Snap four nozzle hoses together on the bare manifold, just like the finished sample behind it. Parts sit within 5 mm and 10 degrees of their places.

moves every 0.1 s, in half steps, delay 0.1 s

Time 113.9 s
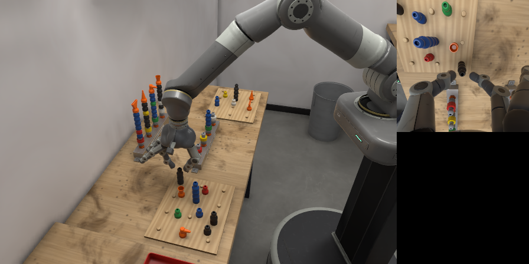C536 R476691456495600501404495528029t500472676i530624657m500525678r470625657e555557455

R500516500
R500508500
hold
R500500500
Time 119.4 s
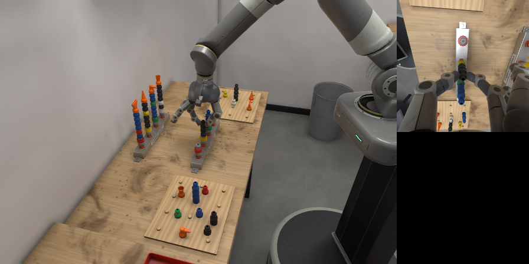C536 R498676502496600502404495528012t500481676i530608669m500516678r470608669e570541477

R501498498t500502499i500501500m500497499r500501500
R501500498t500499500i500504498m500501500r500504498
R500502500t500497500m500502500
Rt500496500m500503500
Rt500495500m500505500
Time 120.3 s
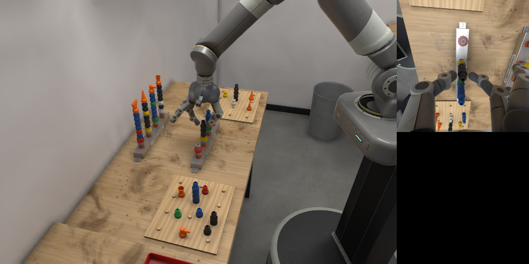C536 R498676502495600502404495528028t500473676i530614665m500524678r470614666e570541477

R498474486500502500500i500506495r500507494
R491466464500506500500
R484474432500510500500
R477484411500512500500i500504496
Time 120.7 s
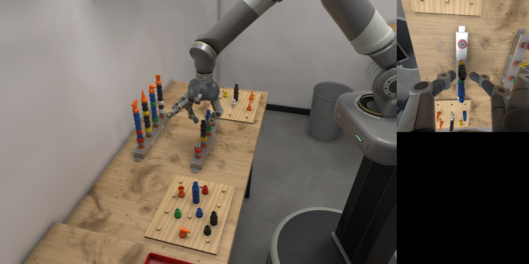C536 R497672498495600501405495530030t500472676i530622659m500526678r470623658e572539474

R476494402500512500500i500505496
R475500399500514500500
R475504399500514500500
R475508399500514500500i500501499
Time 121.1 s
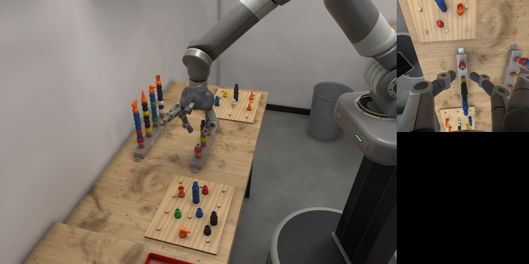C536 R491670477495600502408495540030t500472676i530624658m500526678r470624657e571539463

R474512401500514500500
R476518402500512500500r500501500
R476520402499512502500
R477524403499514502500
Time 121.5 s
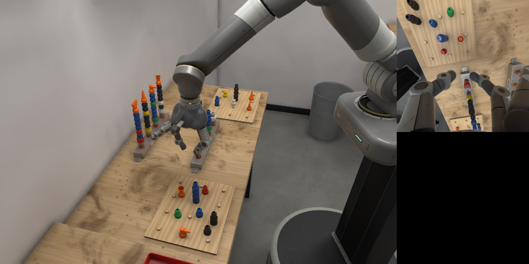C536 R486672455496600503413495549030t500472676i530625657m500526678r470624657e567543451

R476530405500514500500
R475538407500512500500
R478544409499512502500
R482552419499512502500
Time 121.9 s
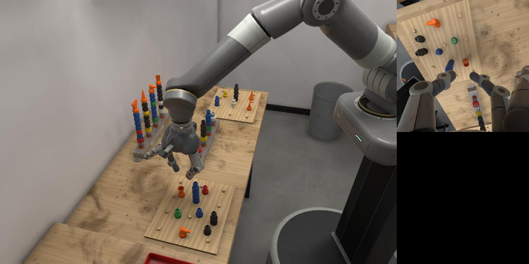C536 R480679434497600504419495558030t500472676i530625657m500526678r470625657e562552439

R483562434499510502500
R488564455499508502500
R493554478499506502500
R499534492
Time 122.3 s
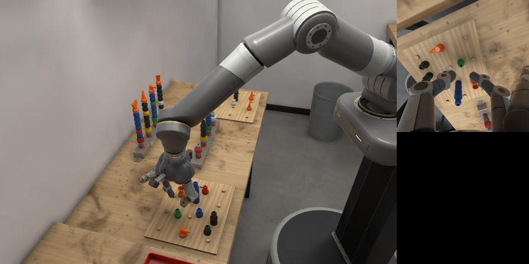C536 R477692419497600504424495565030t500472676i530625657m500526678r470625657e557564430

R498514499
hold
hold
hold
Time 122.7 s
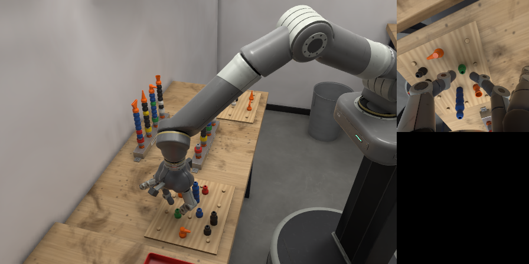C536 R476697418496600504425495566030t500472676i530625657m500526678r470625657e555567429

hold
R500510500
R500522500
R500530500
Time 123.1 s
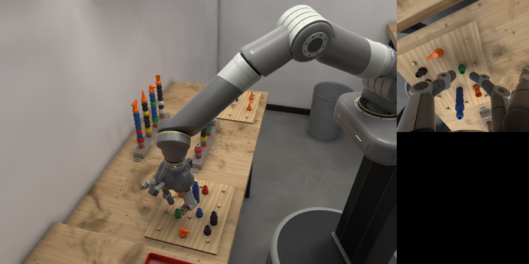C536 R476697418496600503425495566030t500472676i530625657m500526678r470625657e555567429

R500530500
R502524501
R500516500
R500508500
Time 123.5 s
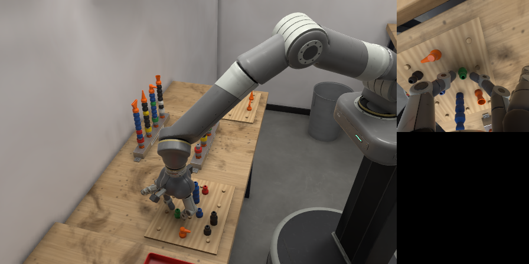C536 R476704418496600503425495566030t500472676i530625657m500526678r470625657e553571429

hold
R500500500
hold
Rt500505500m500495500
Rt500506500m500494500
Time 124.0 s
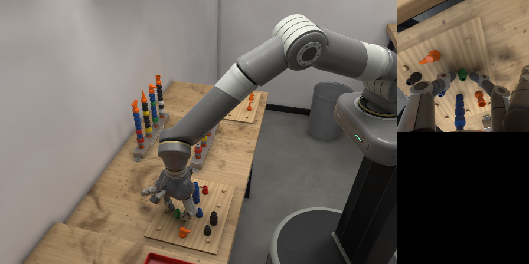C536 R476705418496600503425495566030t500472676i530625657m500526678r470625657e553572429

hold
Rt500506500m500494500
Rt500506500m500494500
Rt500502499m500498499
Rt500504498i500498502m500494497r500499501
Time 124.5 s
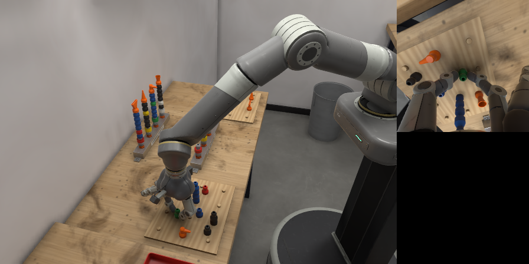C536 R476705418496600503425495566018t500478676i530625657m500520679r470625657e553572429

Rt500505497i500495505m500491496r500496504
R500498500t500505498i500493506m500492497r500494505
R500480500i500493505m500493498r500493506
R500458503t500504499i500495504r500494505
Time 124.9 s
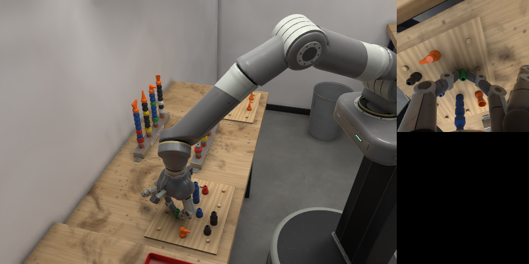C536 R476705418496600503425495566013t500480675i530621660m500517677r470622660e553572429

R502434514500498500500t500505499i500493505m500493498r500493505
R509420529500496500500t500506498i500492505m500492497
R513420551500492500500t500507498i500492505m500490497r500494504
R518430571500490497500i500492505m500489496r500492505
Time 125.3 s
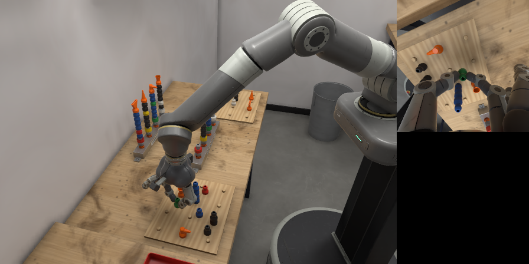C536 R477692421495600503424494564012t500481675i530613666m500517678r470613666e557562431

R521442585500490497500i500492505r500492505
R522452591501490498500i500492505r500492505
R525458593501488498500i500492505r500492504
R526462594501488498500i500493503r500493503
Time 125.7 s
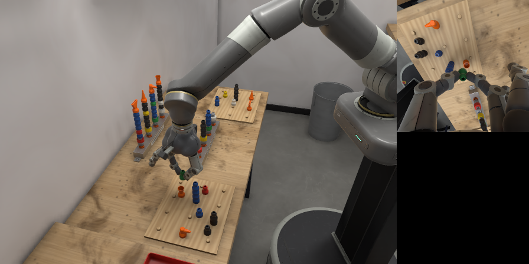C536 R482678439495600503419495558011t500481675i530603672m500516678r470605671e563549442

R526466599500488500500
R526470599500490500500i500497501r500495502
R526472599501490498500i500498501r500496502
R525476601501488498500
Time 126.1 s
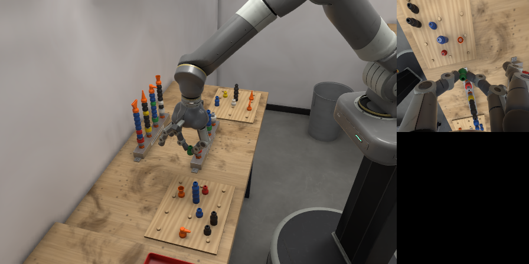C536 R487671457495600502414494551011t500481675i530596675m500516678r470598674e569541454

R525478601500488497500
R525480601501488498500
R527484600501490498500
R527484600500490500500
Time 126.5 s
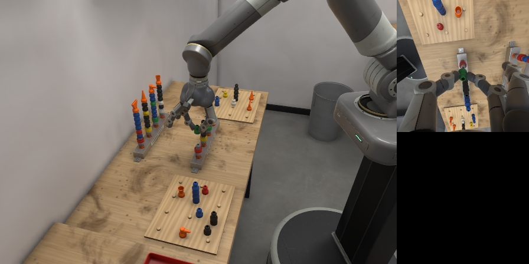C536 R493666480495600502410495543011t500481675i530595676m500516678r470595676e573536465

R526488602500488500500
R525492601501488498500
R524498598501490498500
R522504591500490500500
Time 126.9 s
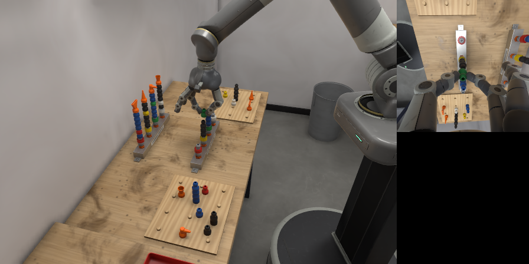C536 R499663505495600501406495534011t500481675i530595676m500516678r470595676e577535475

R517512566500492500500
R511520540
R504516515
hold
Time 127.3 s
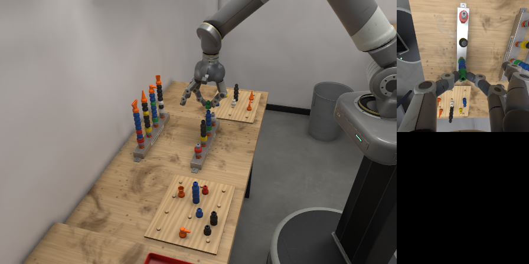C536 R503665520496600501404496528011t500481675i530595676m500516678r470595676e577537483

hold
hold
hold
R500506500
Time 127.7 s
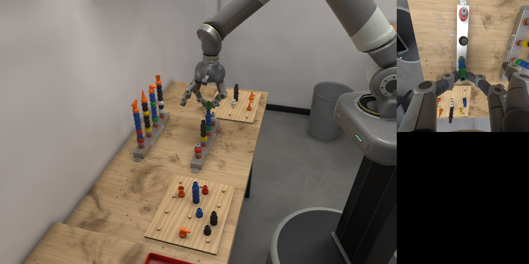C536 R503666520496600501404495529011t500481675i530595676m500516678r470595676e576537483

R498512499
R498518499
R500520500
R500522500e495506514
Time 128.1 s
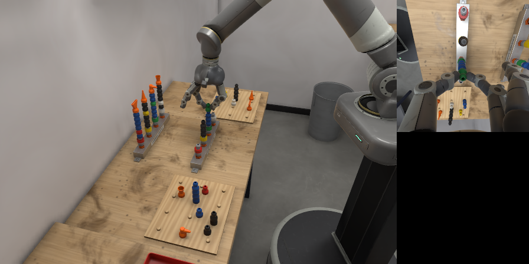C536 R503669520496600501404495529011t500481675i530595676m500516678r470595676e575538483

R500520500e495506514
R500516503e494506505
R500520500500498500500t500504499i500503498m500495499r500503498
R500524500i500507496r500507496
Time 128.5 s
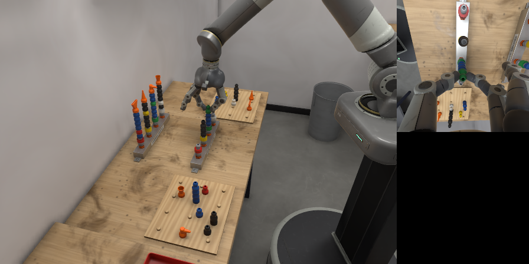C536 R503671520495600501404495529011t500481675i530595676m500516677r470595676e574539485

Ri500509495m500494499r500510495
R500522500i500509496r500509496
hold
R500522500i500504498r500504498
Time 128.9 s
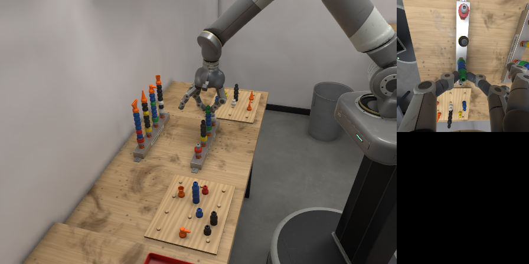C536 R503672520495600502404495528012t500481675i530605671m500516677r470605671e574539485

hold
R500520500
R500512500
R500504500
R500498500
R500494500
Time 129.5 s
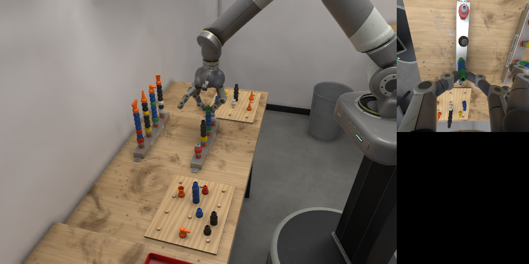C536 R503671520495600501404495528012t500481675i530607670m500516677r470607670e574539485

hold
R500496500t500505498i500499501m500492497r500499500
Rt500507498i500497502m500490496r500496502
Rt500508497i500494503m500489495r500494503
Rt500506498i500496502m500491497
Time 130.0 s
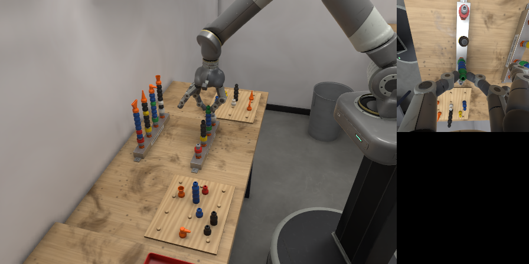C536 R503671520496600501404495528012t500481676i530606671m500516678r470606670e575539485

R500500500t500502499i500501500m500497499r500501500
R500502500t500499500i500505498m500501500r500504498
Rt500497500i500504498m500502500
Rt500496500m500504500
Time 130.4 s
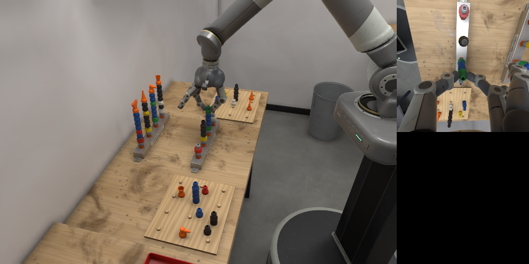C536 R503671520495600501404495528013t500480676i530606671m500517678r470605671e574539485

Rt500495500m500505500
Rt500492500i500509494m500508500r500509494
Rt500494500i500513491m500506500r500514491
Rt500496500i500513490r500514490
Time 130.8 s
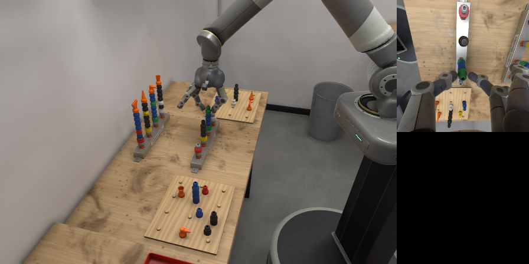C536 R503671520495600501404495528025t500474676i530611668m500523678r470610668e574539485

R501490496t500499500i500510492r500510492
R499474487i500506494r500506495
R498466464500498500500i500504496r500504496
R496468433500494500500i500502498
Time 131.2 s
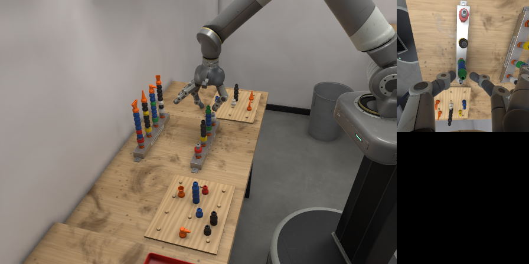C536 R503667518495600501404495528030t500472676i530622659m500526678r470623658e576538484

R492476411500494500500r500501499
R490484403500494500500
R490490400500492500500
R493496399498492499500
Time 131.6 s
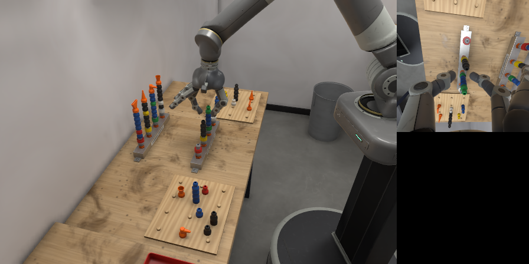C536 R501663501495600501403494524030t500472676i530624657m500526678r470625657e579533476

R493500399498494499500
R491502398500494500500
R491506398500492500500
R493510399500492500500
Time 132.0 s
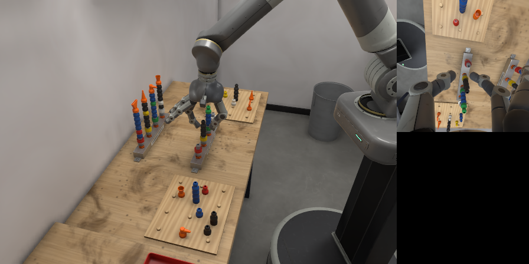C536 R499663479495600501402495519030t500472676i530624657m500526678r470625657e579532467

R491514401500492500500
R491516401500492500500
R491522401500494500500
R490528403500494500500
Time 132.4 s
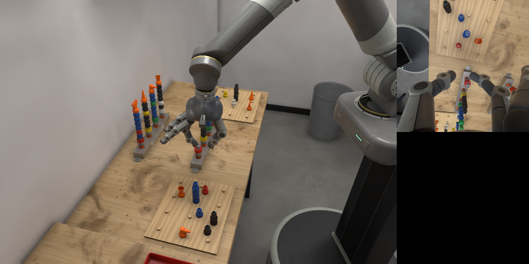C536 R497666454495600501401495512030t500472676i530624657m500526678r470625657e577533458

R491534405500492500500
R493540409497492500500
R492550414499494502500
R495562421499494502500
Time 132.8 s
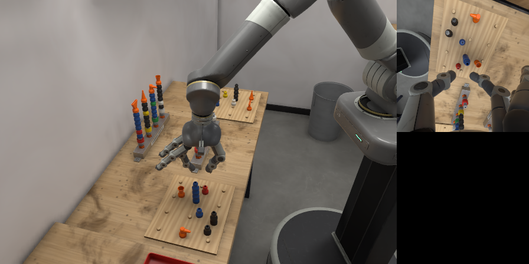C536 R495674433495600500400495507030t500472676i530624657m500526678r470625657e572539449

R496570433500494500500
R495578452499496502500
R496572470499496502500
R499556487
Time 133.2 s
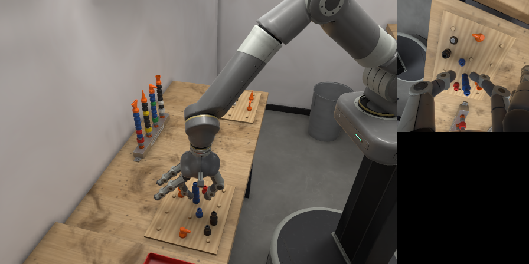C536 R494691420496600501400496503030t500472676i530624657m500526678r470625657e564549440

R501534496
R500514500
hold
hold
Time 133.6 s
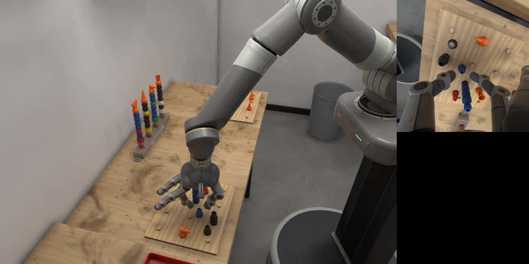C536 R494697419495600500400495502030t500472676i530624657m500526678r470625657e560554438

hold
hold
R500510500
R500522500
R500530500
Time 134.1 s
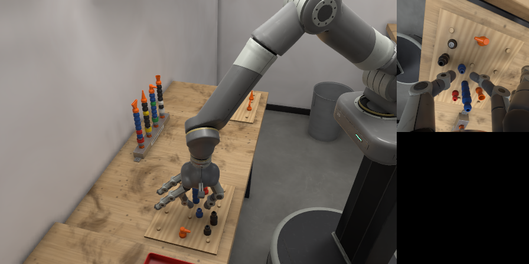C536 R494697419495600500400495502030t500472676i530624657m500526678r470625657e560555438

R500530500
R502524501
R500516500
R500508500
